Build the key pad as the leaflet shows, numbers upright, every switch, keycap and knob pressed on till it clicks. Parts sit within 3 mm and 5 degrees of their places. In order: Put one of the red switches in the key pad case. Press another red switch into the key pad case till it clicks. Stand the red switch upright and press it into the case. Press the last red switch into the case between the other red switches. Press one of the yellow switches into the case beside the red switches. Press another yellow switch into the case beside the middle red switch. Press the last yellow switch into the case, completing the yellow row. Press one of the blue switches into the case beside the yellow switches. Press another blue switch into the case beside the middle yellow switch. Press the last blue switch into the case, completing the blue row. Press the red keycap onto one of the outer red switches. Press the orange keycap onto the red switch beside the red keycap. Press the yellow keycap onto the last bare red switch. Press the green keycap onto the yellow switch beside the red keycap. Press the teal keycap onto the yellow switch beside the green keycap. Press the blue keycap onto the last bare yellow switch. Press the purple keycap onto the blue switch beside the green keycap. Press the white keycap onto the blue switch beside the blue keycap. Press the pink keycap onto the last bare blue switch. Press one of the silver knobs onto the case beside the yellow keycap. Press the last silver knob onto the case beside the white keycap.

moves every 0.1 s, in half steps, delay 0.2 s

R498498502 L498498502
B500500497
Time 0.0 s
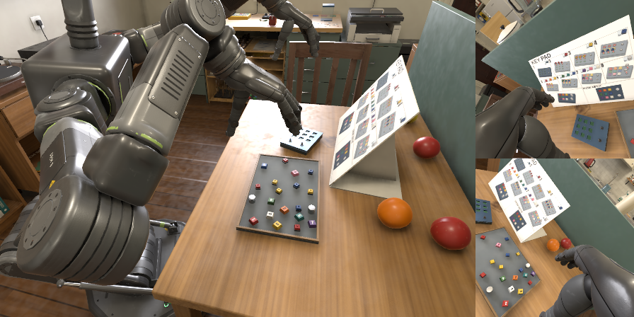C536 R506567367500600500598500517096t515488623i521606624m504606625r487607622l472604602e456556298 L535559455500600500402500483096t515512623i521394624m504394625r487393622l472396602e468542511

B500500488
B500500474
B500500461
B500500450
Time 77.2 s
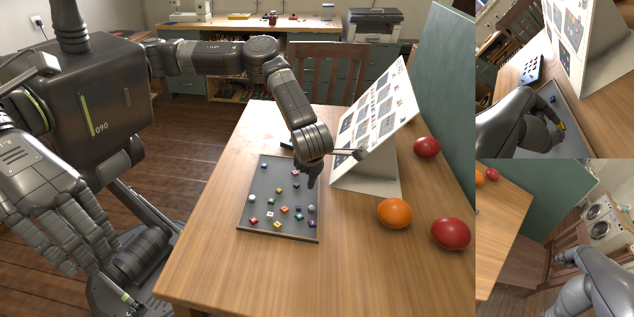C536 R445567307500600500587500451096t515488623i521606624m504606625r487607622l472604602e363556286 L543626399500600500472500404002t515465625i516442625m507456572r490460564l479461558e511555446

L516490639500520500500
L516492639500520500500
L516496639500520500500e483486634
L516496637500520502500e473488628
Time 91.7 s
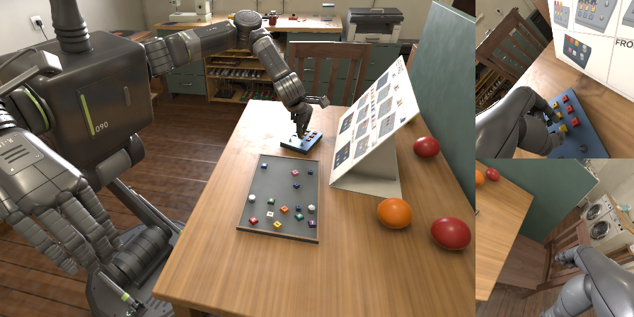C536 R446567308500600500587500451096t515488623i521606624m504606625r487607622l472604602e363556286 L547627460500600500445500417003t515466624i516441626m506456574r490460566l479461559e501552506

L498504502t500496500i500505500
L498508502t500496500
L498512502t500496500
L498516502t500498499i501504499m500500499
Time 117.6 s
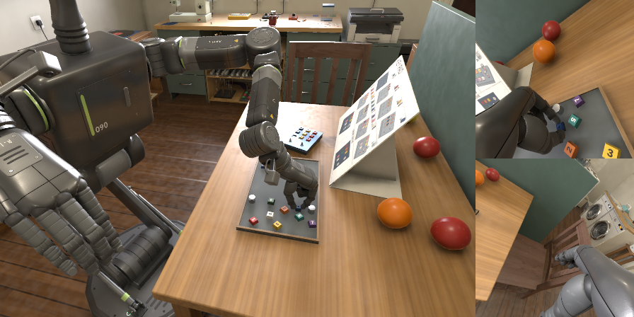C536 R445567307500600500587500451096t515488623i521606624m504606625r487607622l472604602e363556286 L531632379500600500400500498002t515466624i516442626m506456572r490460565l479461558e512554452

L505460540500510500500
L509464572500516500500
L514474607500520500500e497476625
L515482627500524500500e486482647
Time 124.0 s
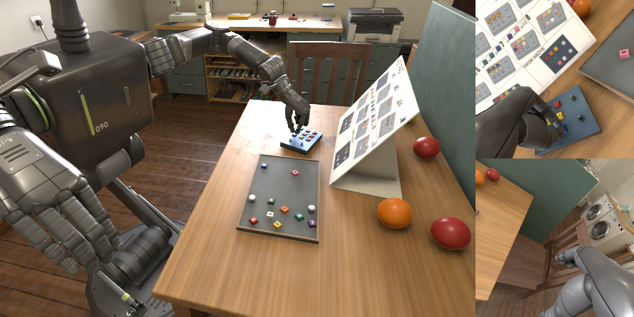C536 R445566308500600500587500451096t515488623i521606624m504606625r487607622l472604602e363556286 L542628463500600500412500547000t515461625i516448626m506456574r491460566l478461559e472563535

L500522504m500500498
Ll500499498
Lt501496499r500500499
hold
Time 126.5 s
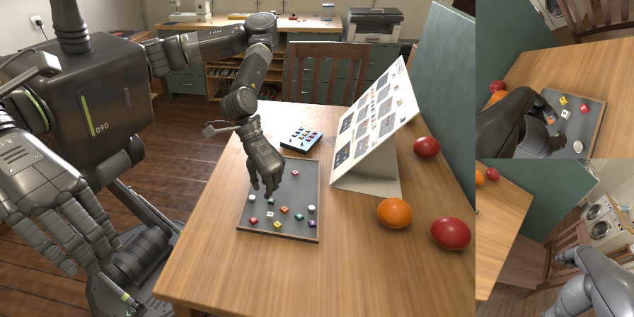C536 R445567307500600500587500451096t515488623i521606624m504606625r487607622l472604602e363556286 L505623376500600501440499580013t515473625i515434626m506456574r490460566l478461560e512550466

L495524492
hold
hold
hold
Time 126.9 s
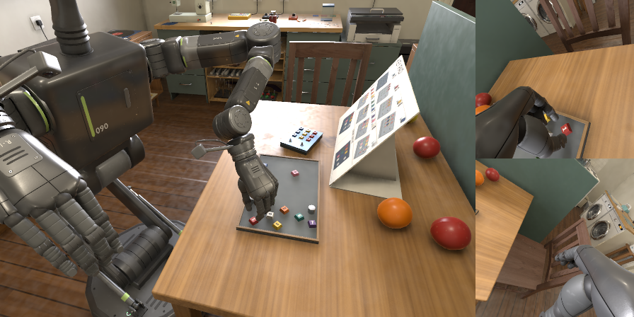C536 R445567307500600500587500451096t515488623i521606624m504606625r487607622l472604602e364556286 L502628369500600500443500582013t515473625i515434626m506456574r490460566l478461560e513554461

hold
hold
L500498504
L500498506
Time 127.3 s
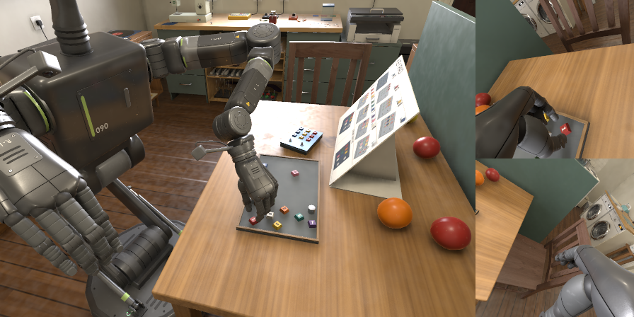C536 R445567307500600500587500451096t515488623i521606624m504606625r487607622l472604602e364556286 L502628369500600500443500582013t515473625i515434626m506456574r490460566l478461560e513554461

hold
hold
hold
L500506500
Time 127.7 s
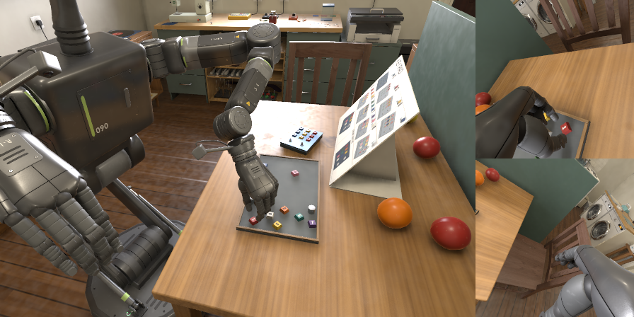C536 R445567307500600500587500451096t515488623i521606624m504606625r487607622l472604602e364556286 L502628369500600500443500582013t515473625i515434626m506456574r490460566l478461560e513554461

L498514500
L498522500
L498520502t500496500i500503500
L500514502t500494500i500506500
hold
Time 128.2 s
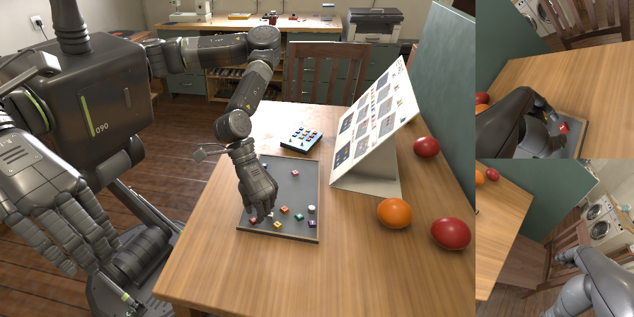C536 R445567307500600500587500451096t515488623i521606624m504606625r487607622l472604602e364556286 L502631369500600500443500582013t515473625i515434626m506456574r490460566l478461560e513556460

Lt500494500i501506500
Lt500495500i501506500
Lt500498499i500502499
Lt500497499i500503499m500500499r500500499l501500499
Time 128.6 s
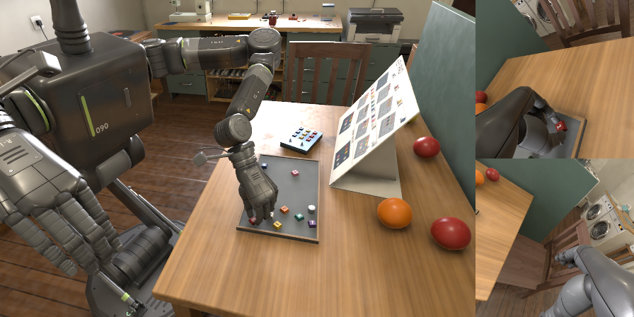C536 R445567307500600500587500451096t515488623i521606624m504606625r487607622l472604602e364556286 L502633369500600500443500582004t515467625i516440626m506456574r490460566l478461560e513557460

L498496504m500500498r500500498l501499498
L498490504t500497499m500500497
L500476504500498498500r500500498l500499498
L505464510500492498500e499474508
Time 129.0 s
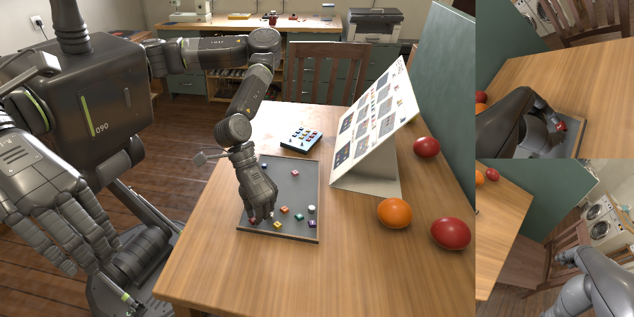C536 R445567307500600500587500451096t515488623i521606624m504606625r487607622l472604602e364556286 L502632369500600500443500582004t515467625i516440626m506456573r490460565l479461558e513557461

L518460533500478500500e498472526
L537462564500462500500e498476550
L555470592500448500500e495486571
L566478610500438500500e494492585
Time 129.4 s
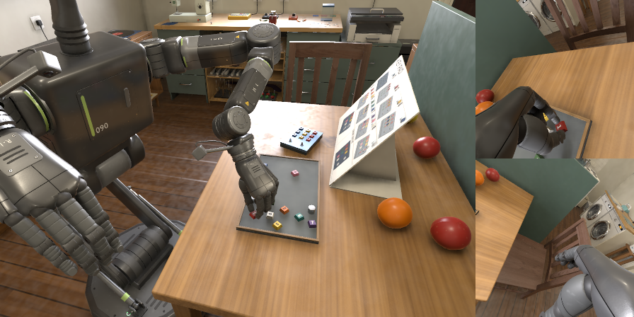C536 R445567307500600500587500451096t515488623i521606624m504606625r487607622l472604602e363556286 L504626373500600500436500577004t515467624i516440626m506456571r490460563l479460557e512552465

L571486619500434500500e488496583
L571492623500434502500e484502583
L573492623500434500500e480500580
L571496623502434500500
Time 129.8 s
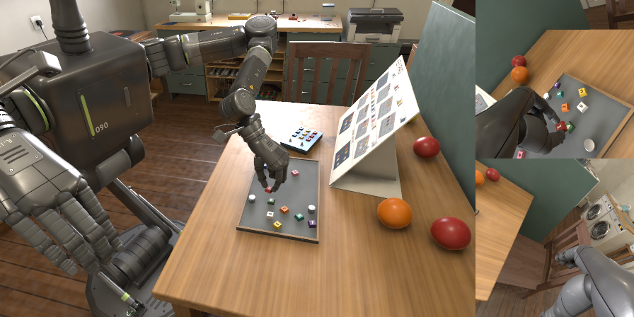C536 R445567307500600500587500451096t515488623i521606624m504606625r487607622l472604602e363555286 L516623393500600499411500546004t515467624i516440626m506456571r490460563l479460557e510551482

L571496623502432500500
L571496621502434500500
L573498621502434500500e478504554
L573498619502434500500e478502552
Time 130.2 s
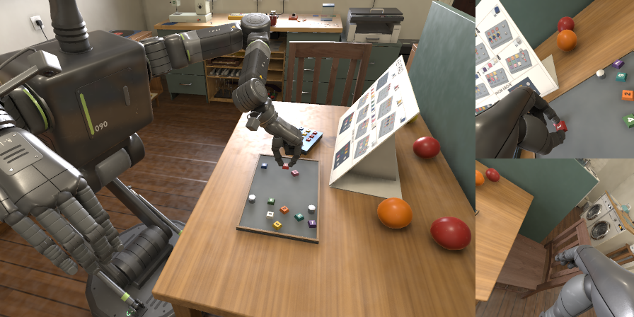C536 R445567307500600500587500451096t515488623i521606624m504606625r487607622l472604602e363555286 L530622416500600499400500504004t515467624i516440626m506456571r490460563l479460557e506553496

L573498621500432500500e479504542
L571496621500432500500e479506540
L571498623502434500500e482504531
L568500617502436500500
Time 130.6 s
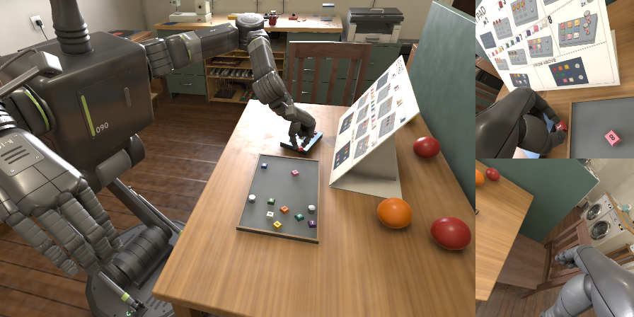C536 R446567307500600500587500451096t515488623i521606624m504606625r487607622l472604602e363556286 L544622439500600499408500461004t515467624i516440626m506456571r490460563l479460557e501554505

L564502606502440500500
L553504593500448498500
L534510562500466498500
L518518535502482498500
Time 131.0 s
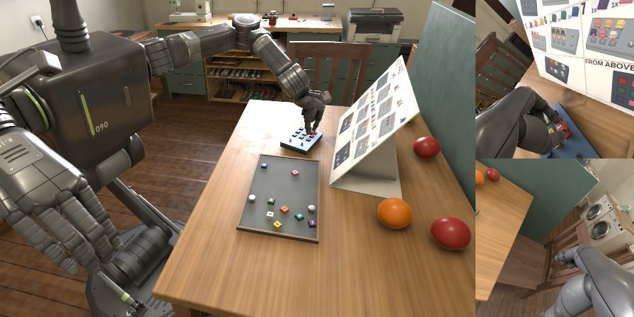C536 R446567308500600500587500451096t515488623i521606624m504606625r487607622l472604602e363556286 L557622460500600500432499427004t515467624i516440626m506456571r490460563l479460557e500555508

L507514512502494500500
hold
L498498500
hold
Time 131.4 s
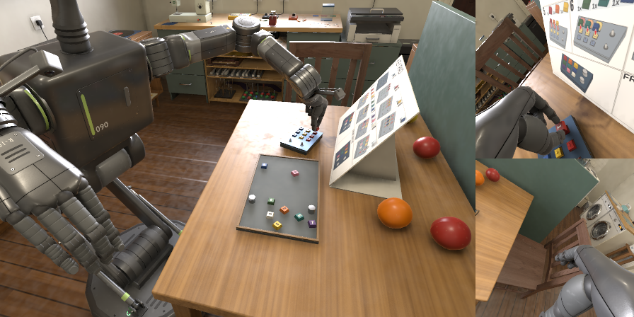C536 R446567308500600500587500451096t515488623i521606624m504606625r487607622l472604602e363556286 L561625467500600500441500419004t515467624i516440626m506456571r490460563l479460557e500557508

hold
L498498500
hold
L498498496
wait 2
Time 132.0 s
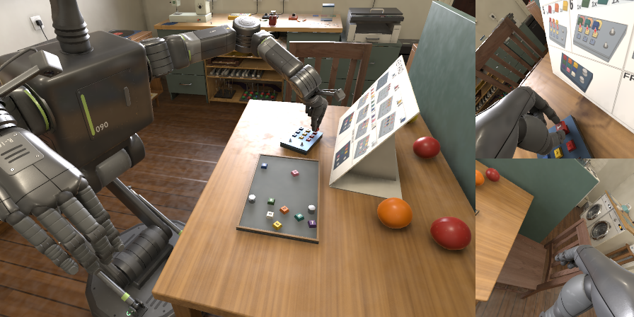C536 R446567308500600500587500451096t515488623i521606624m504606625r487607622l472604602e363556286 L561625467500600500441500419004t515467624i516440626m506456571r490460563l479460557e500557508

hold
L496500502500498500500
L496504504500496500500
L496508504
L498508502
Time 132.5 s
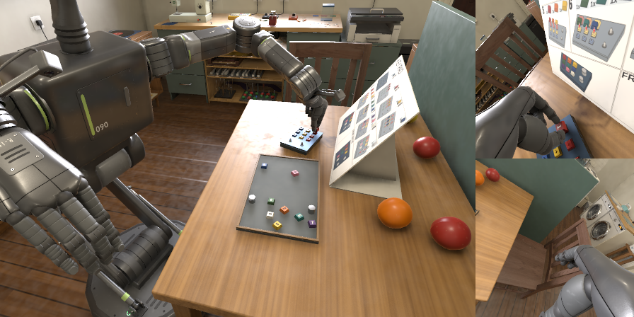C536 R446567308500600500587500451096t515488623i521606624m504606625r487607622l472604602e363556286 L560626467500600500442500419004t515467624i516440626m506456571r490460563l479460557e500557508

hold
L500502500
hold
hold
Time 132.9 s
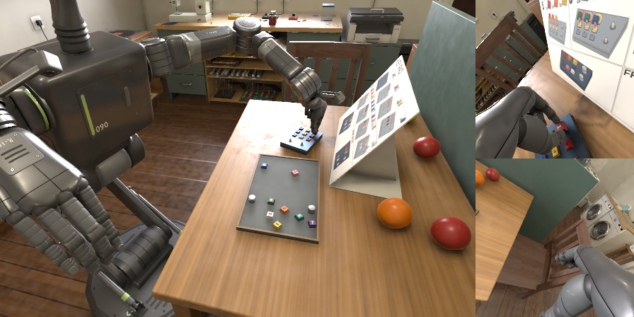C536 R446567308500600500587500451096t515488623i521606624m504606625r487607622l472604602e363556286 L561627467500600500442500418004t515467624i516440626m506456571r490460563l479460557e500557507

hold
L498500502500498500500t502496499i501504498m500500499r500499499l500500499
L498502502i501505498m500500498r500499498
L498508502500498500500t502494499i501505499
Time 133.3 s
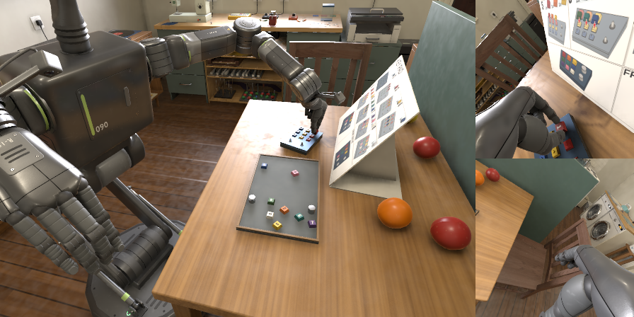C536 R446567308500600500587500451096t515488623i521606624m504606625r487607622l472604602e363556286 L561628467500600500443500418004t515467624i516441626m506456571r490459563l478460557e500557507

L498512500t501494499m500500498l501500499e502500498
L498514500r500500499e504496494
L498516500500500500500e502502498
L498514502e500502500
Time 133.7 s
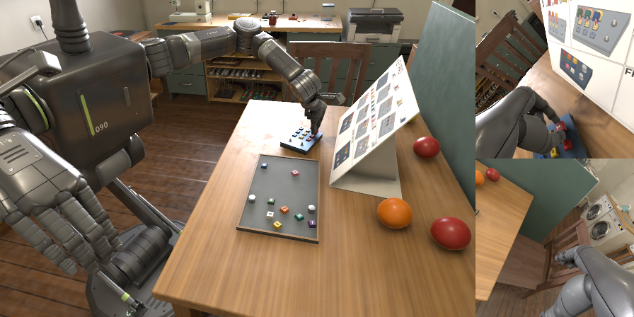C536 R445567308500600500587500451096t515488623i521606624m504606625r487607622l472604602e363556286 L560629467500600500443500418004t515467625i516441626m507456569r490459561l479460556e501557507

L498514502
hold
L498512502
L498502502
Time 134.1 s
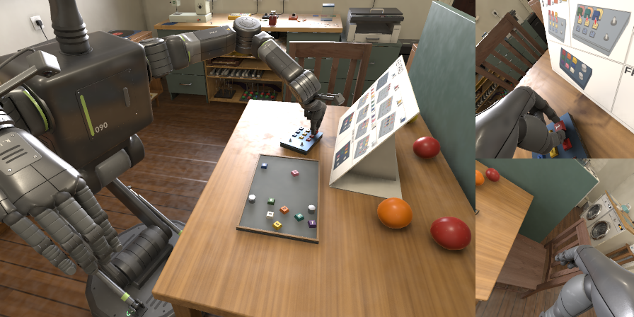C536 R445566308500600500587500451096t515488623i521606624m504606625r487607622l472604602e363556286 L560629467501600500443500418004t515467625i516440626m507456569r490459561l479460555e501557507

L498492502
L498488502
L498486502
L498486500
hold
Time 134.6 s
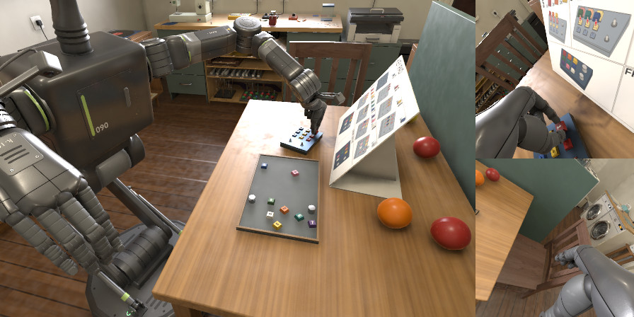C536 R446567308500600500587500451096t515488623i521606624m504606625r487607622l472604602e363556286 L560628467500600500443500418004t515467625i516441626m507456569r490459561l479460555e500557507

L498496500t501496499i500504499
Lt499498499
hold
Lt499499501i500502501m500500506r500501505l500501504
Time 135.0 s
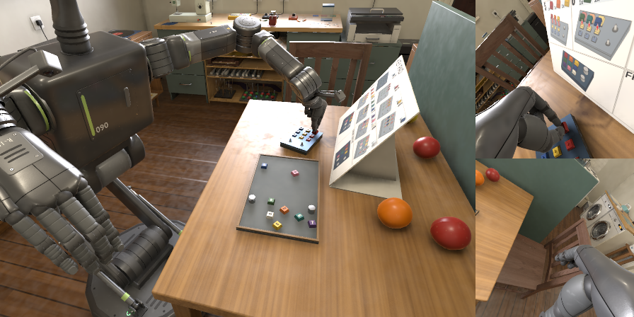C536 R446566308500600500587500451096t515488623i521606624m504606625r487607622l472604602e363556286 L560627467500600500443500418000t516461623i516447625m507456569r490459561l479460555e500556507

Lt499506501i499495501m500500503r500500502l500500502
L498492502t499511501i498486500m500500505r500500502l500500502
L498486498t500511500i498480499r500500502l500500502
L491474483500502500500i498482498r500500502l500500502
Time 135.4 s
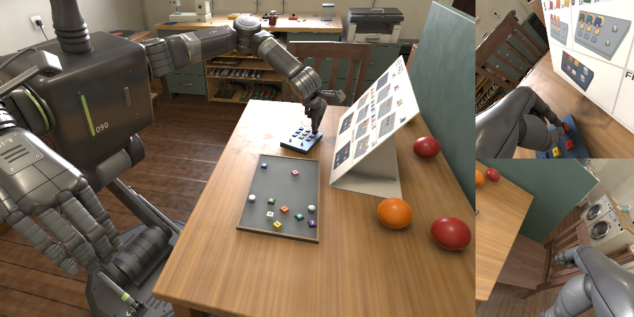C536 R446567308500600500587500451096t515488623i521606624m504606625r487607622l472604602e363556286 L560626467500600500443500418000t515465624i516444627m507456572r490459564l479460558e500556507

L481466459500504500500t500503500i500495499
L467468424500508500500i500503500r500500501
L455480397500512500500e527486450
L445490376500514500500i500503500e533486431
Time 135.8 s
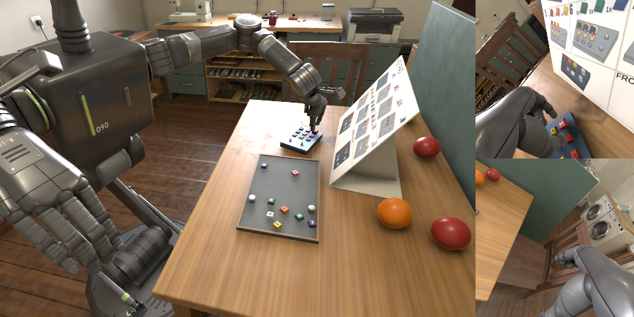C536 R446566308500600500587500451096t515488623i521606624m504606625r487607622l472604602e363556286 L558621460500600500441500419015t515473624i515430625m507456574r490459566l478460560e502555505

L443494372500514500500e534486419
L441496368500514500500e534492409
L441498370500514500500i500501500e531496400
L441498370498514500500e525496398
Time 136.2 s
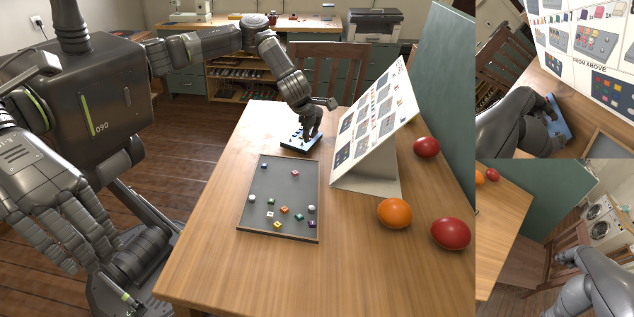C536 R446567307500600500587500451096t515488623i521606624m504606625r487607622l472604602e363556286 L547620436500600500434500425013t515473624i515433625m507456574r490460566l478460560e508553490

L443498370498516500500e520500388
L443500370498516500500e512500387
L443502370500516500500
L443502370500514500500
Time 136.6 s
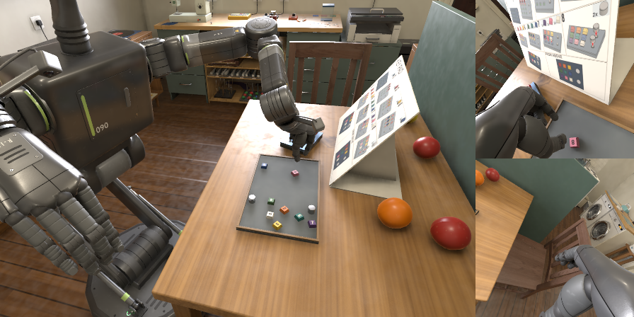C536 R445567307500600500587500451096t515488623i521606624m504606625r487607622l472604602e363556286 L536620410501600500427500432013t515473624i515433625m507456574r490460566l478460560e512552469

L443508372500514502500
L450514385498512500500e484514391
L457522405498512500500e479512405
L472530440e486518441
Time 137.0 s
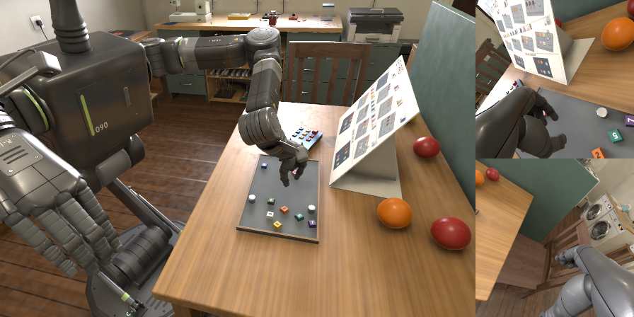C536 R445567307500600500587500451096t515488623i521606624m504606625r487607622l472604602e363556286 L526622386500600500421500439013t515473624i515433625m507456574r490460566l478460560e511555446

L484532471500506500500e492522469
L496524494e497518488
hold
hold
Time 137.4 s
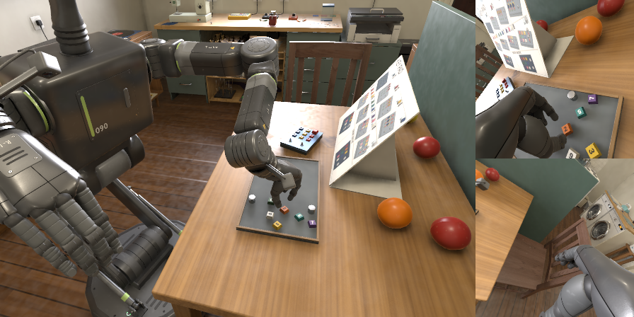C536 R445567307500600500587500451096t515488623i521606624m504606625r487607622l472604602e364556285 L522628377500600501418500442013t515473624i515434625m507456574r490460566l478460560e509558438

hold
hold
hold
hold
L500498504
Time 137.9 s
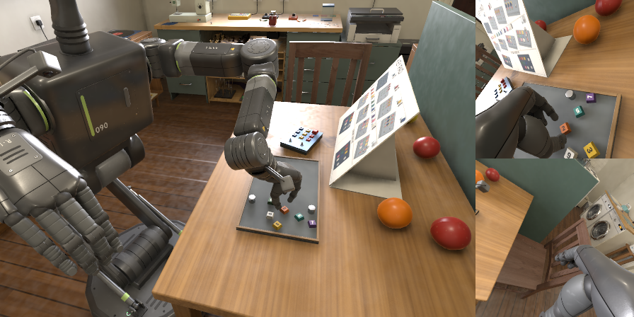C536 R445567307500600500587500451096t515488623i521606624m504606625r487607622l472604602e363556286 L522628377500600500418500442013t515473624i515434625m507456574r490460566l478460560e509558438

hold
L500498504
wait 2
L498506502
L498514502
L498522502
L500520502498500500500t500497500i500502500
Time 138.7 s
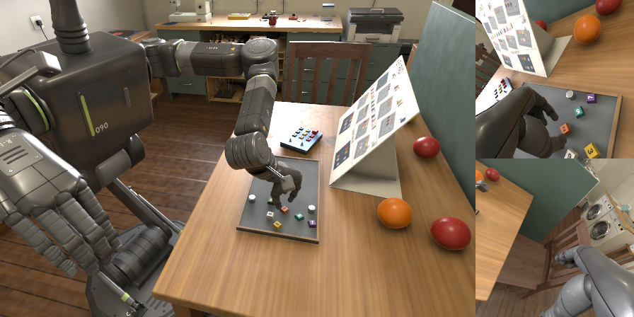C536 R445567307500600500587500451096t515488623i521606624m504606625r487607622l472604602e363556286 L522629378500600500418500442013t515473624i515434625m507456574r490460566l478460560e509559438

L500514502t500495500i500504500
Li500504500
Lt500496500i500505500
Lt500496500i501505500
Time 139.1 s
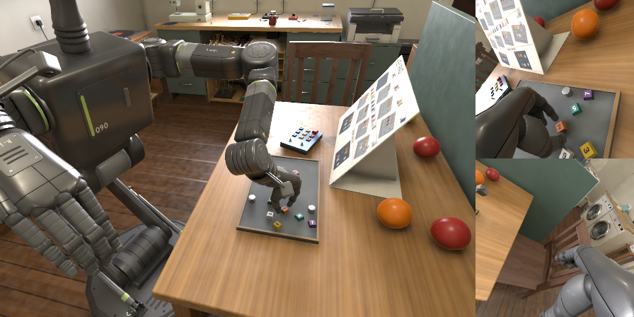C536 R445567307500600500587500451096t515488623i521606624m504606625r487607622l472604602e363556286 L522632377500600500418500442009t515470624i515436625m507456574r490460566l478460560e509561438

Lt500496500i501505500
Lt500496500
Lt500498499i500503499m500500499r500500499l501500499
Lm500500498r500500498l501500498
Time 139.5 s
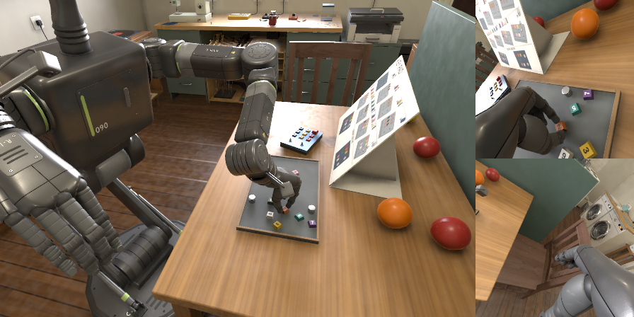C536 R445567307500600500587500451096t515488623i521606624m504606625r487607622l472604602e363556286 L522632377500600500418500442003t515466625i516440626m507456574r490460566l478460560e509561438

L500496502m500500497r500500497
L500490504i500502499l500500498
L500476504500502500500
L503464512500508500500
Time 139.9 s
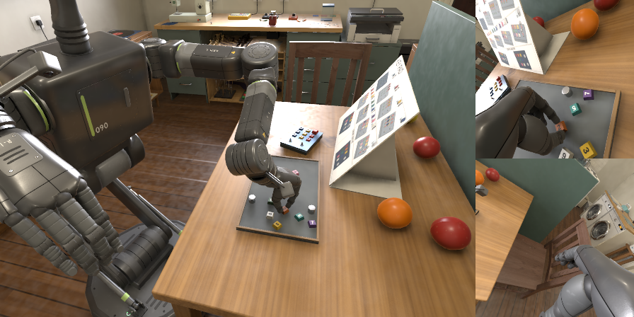C536 R445567307500600500587500451096t515488623i521606624m504606625r487607622l472604602e363556286 L522632378500600500418500442004t515467624i516441625m507456572r490460564l479460558e509561438

L515456539500520500500
L527458572500532500500e521460597
L544468605500544500500e520458637
L551478625500552500500e510468664
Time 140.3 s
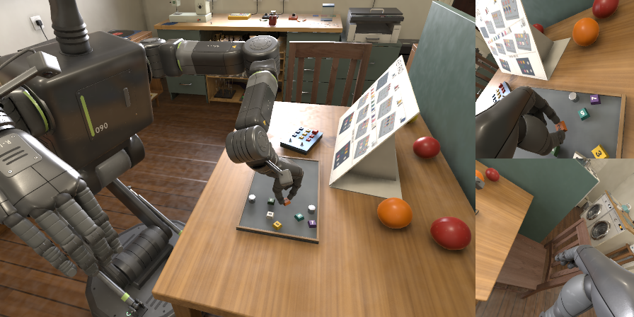C536 R445567307500600500587500451096t515488623i521606624m504606625r487607622l472604602e363556286 L525625384500600500412500452004t515467624i516441625m507456572r490460563l479460557e511555448

L554488635500554500500e495480681
L554492637500556500500e475494686
L554494637500556500500e455500684
L554494635500556500500e435508681
